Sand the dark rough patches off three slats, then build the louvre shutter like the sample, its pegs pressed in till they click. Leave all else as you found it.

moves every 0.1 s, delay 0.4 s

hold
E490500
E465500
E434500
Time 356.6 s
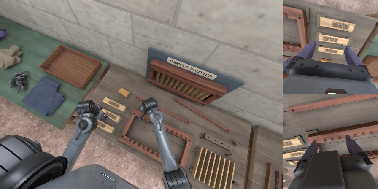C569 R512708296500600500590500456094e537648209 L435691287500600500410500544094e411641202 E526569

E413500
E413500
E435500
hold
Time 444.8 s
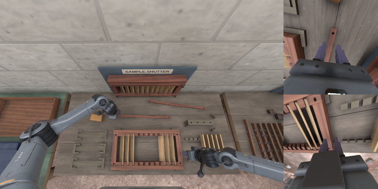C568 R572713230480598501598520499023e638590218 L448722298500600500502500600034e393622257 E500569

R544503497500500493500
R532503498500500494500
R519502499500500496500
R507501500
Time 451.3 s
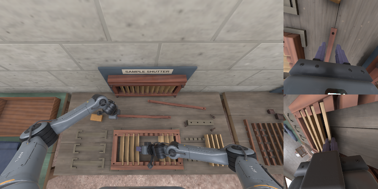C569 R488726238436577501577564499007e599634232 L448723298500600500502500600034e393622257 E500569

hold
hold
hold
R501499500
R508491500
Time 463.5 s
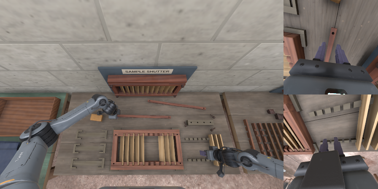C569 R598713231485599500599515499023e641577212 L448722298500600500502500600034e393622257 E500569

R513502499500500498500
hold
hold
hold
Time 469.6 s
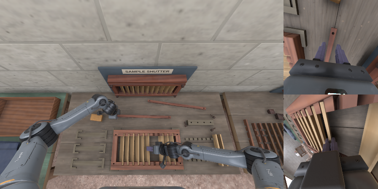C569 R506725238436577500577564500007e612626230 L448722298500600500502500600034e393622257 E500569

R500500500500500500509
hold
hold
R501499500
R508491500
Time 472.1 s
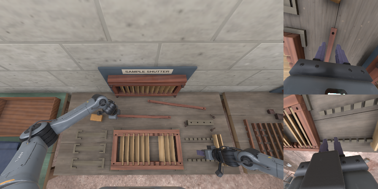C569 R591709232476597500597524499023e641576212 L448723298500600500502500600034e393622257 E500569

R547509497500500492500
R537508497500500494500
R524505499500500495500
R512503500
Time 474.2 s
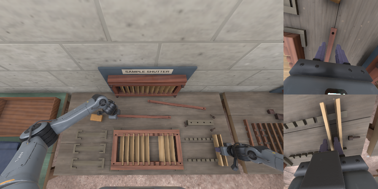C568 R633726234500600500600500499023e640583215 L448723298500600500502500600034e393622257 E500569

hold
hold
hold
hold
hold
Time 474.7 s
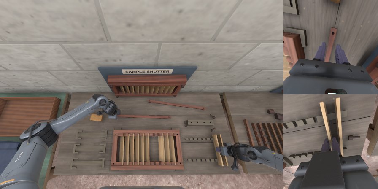C568 R633726234500600500600500499008e640583215 L448723298500600500502500600034e393622257 E500569

hold
R500487500
R497475500
R483473501500500503500
R465476502501500507500
R452483502501500509500
R446489501500500510500
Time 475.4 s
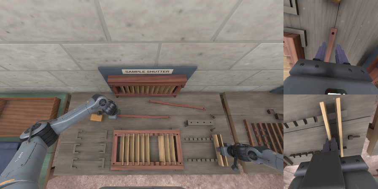C568 R633723234500600500600500499007e640581214 L448722298500600500502500600034e393622257 E500569

R444492501500499511500
R444494501501499511500
R444495501501500511500
R443496501501500510500
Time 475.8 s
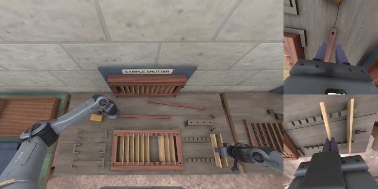C568 R619713235492600501600508499007e642573211 L448723298500600500502500600034e393622257 E500569

R444497501501500510500
R444497501501500511500
R444497501500500511500
R444497502500500510500e493522513
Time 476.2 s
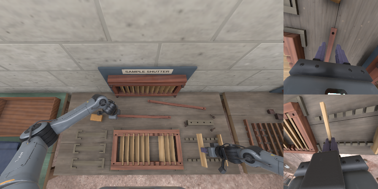C568 R597710235478597502598522500007e641576212 L448723298500600500502500600034e393622257 E500569

R444497502501499510500e491524514
R444498502501499511500e490526512
R445500500501500511500e487529511
R445501501501500510500e485530511
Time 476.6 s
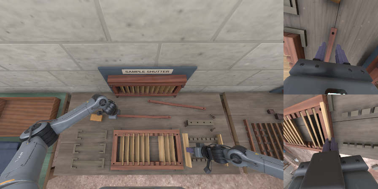C569 R569709236461592503592539500007e639585216 L448723298500600500502500600034e393622257 E500569

R447504501501500510500e482532511
R452507501501500509500
R469512500500500506500
R487516500
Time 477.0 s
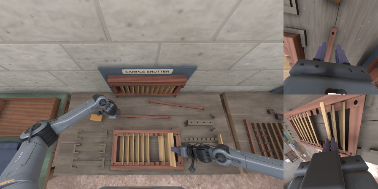C569 R547708237448585504585552502007e635597222 L448723298500600500502500600034e393622257 E500569

R498512498
R500505495
R501504496498500500500
R500506500497500500500
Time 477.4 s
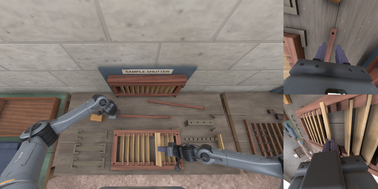C568 R524712238436577505577564502007e627610226 L448723298500600500502500600034e394622257 E500569

R496510501497499500500
R491513502498499500500
R488515501
R488515501500500499500
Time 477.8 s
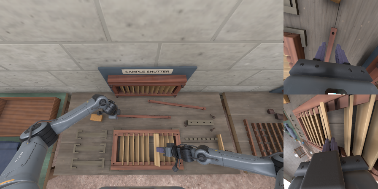C569 R523715237436577505577564502007e625612226 L448723298500600500502500600034e393622257 E500569

R489514500
R490512500
R494507500
hold
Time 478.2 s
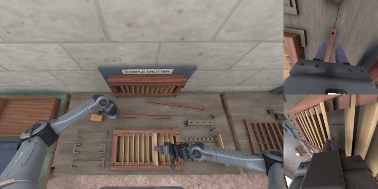C568 R520721238436577501577564500007e621617228 L448723298500600500502500600034e393622257 E500569

hold
hold
R500500500500500500510
R500500500500500500509
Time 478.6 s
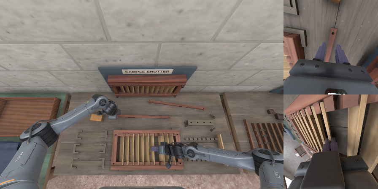C568 R515726238436577501577564500007e616622229 L448723298500600500502500600034e394622257 E500569

hold
hold
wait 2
R502499500
R508491500
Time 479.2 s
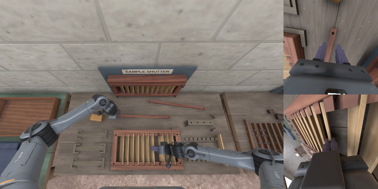C569 R515726238436577501577564499007e616622229 L448723298500600500502500600034e393622257 E500569

R518482500500500500503
R530477499500500497500e524472498
R540475498500500495507
R546476498500500493500
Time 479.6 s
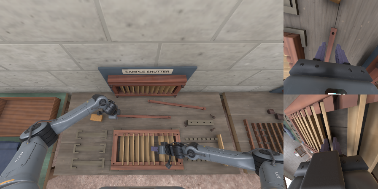C568 R516725237436577501577564499016e617622228 L448723298500600500502500600034e393622257 E500569

R549479497500500492500
R550482497500500492500
R551485497500500491500
R553490496500500491500
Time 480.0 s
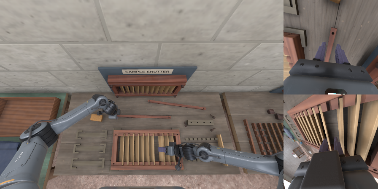C568 R531715237440580501580560499023e626610226 L448723298500600500502500600034e393622257 E500569

R554494496500500491500
R554496496499500491500
R554497497500500491500
R555498497500500491500
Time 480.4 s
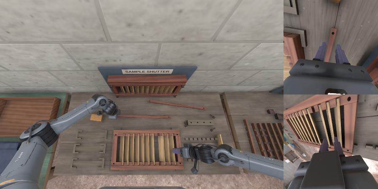C568 R553707235452588501588548499023e636593220 L448723298500600500502500600034e393622257 E500569

R555498496500500491500
R554498497500500491500
R555499497500500491500
R555501497500500491500
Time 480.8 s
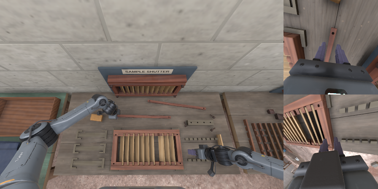C568 R578705233464593501593536499023e641579213 L448723298500600500502500600034e393622257 E500569

R555504496500500490500
R554509496500500490500
R553513497500500491500
R550515497500500492500
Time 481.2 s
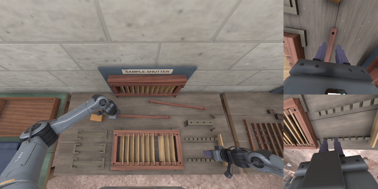C568 R603704231478597500597522499023e642569209 L448723298500600500502500600034e393622257 E500569

R546516497500500492500
R536514497500500493500
R523510499500500496500
R511505500500500498500
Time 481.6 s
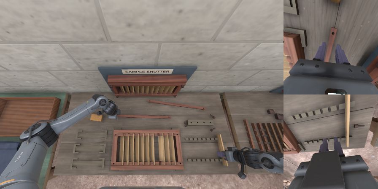C569 R624708230490600500599510499023e642567208 L448723298500600500502500600034e393622257 E500569

hold
R500500500
hold
hold
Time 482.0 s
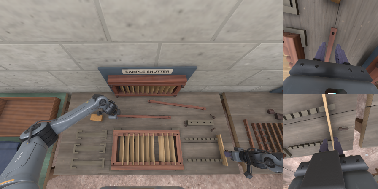C569 R641714228499600500600501499023e642571209 L448723298500600500502500600034e393622257 E500569

R500507506
R500514512
R499518515
R501519512
R501518506
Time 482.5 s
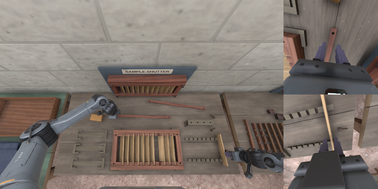C568 R641715228500600500600500499023e642571209 L448723298500600500502500600034e393622257 E500569

R500514502e497512508
R500508500
hold
hold
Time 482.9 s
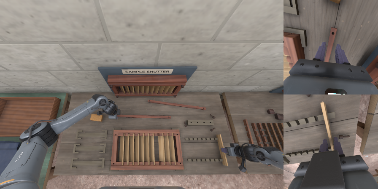C568 R641722234500600500600500499023e641579213 L448723298500600500502500600034e393622257 E500569

R500499499500500500477
hold
R500500500
hold
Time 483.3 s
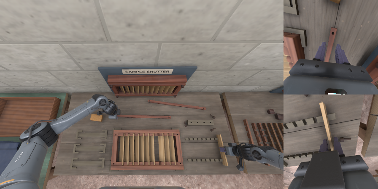C568 R641726234500600500600500499023e640583215 L448723298500600500502500600034e393622257 E500569

hold
hold
hold
hold
hold
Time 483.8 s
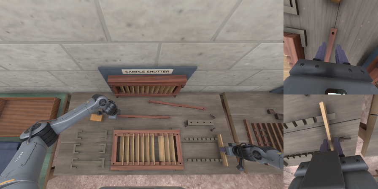C569 R641726234500600500600500499015e640583215 L448723298500600500502500600034e393622257 E500569

hold
R500487500
R497475500
R484473501500500503500
R466476501500500507500
R453482502501500509500
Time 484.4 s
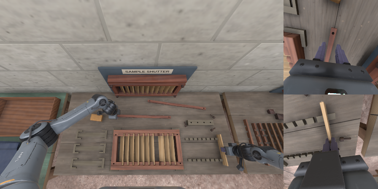C568 R641725234500600500600500499007e640583215 L448723298500600500502500600034e393622257 E500569

R447489501501500510500
R444493501501499510500
R443494501501499511500
R444495501500500511500
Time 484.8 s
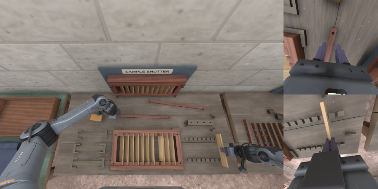C569 R631713235493600501600507499007e642573211 L448723298500600500502500600034e393622257 E500569

R445496501500500510500
R445497502501500510500
R444497501501500511500
R444497501501500511500
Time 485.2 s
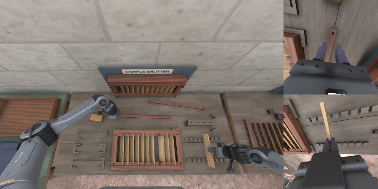C568 R606710235478597502598522500007e642573211 L448723298500600500502500600034e393622257 E500569

R444497502501500511500
R444497501501499511500e494521513
R445498501501499510500
R446499502500500510500
